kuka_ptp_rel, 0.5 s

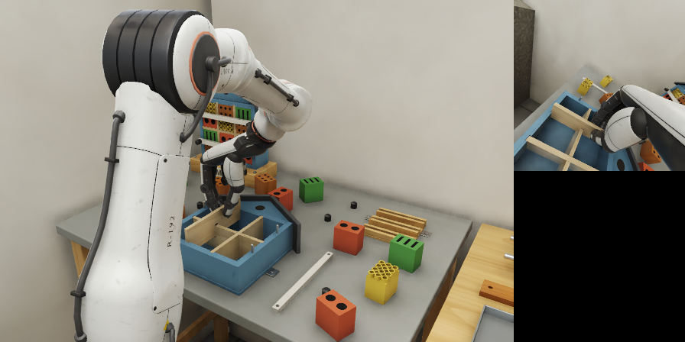R joints -24 15 101 23 75 -115, 475 348 918, -6 3 -100, -15 99 4, 2, tips 22 54 176, 34 77 178, 10 78 178, -15 61 80, -31 59 72. Torso joints 392. Base. Camera -73 -354 1384, 63 67 -39, 73 -69 -2

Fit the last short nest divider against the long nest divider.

PTP_REL {A1 0.00, A2 0.63, A3 1.12, A4 1.16, A5 -1.53, A6 -0.86}
GRIP(0.0)
